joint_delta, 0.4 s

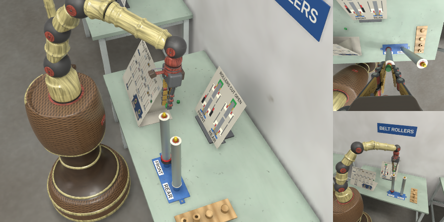R joints 18 17 16 72 -6 79 -46, 605 -219 432, -11 -7 -99, 48 -88 1, 17. Torso joints 171. Base. Camera 805 -1279 1539, -13 67 -73, 99 16 -3

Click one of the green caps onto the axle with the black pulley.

R504496505508500491497483 B500500500
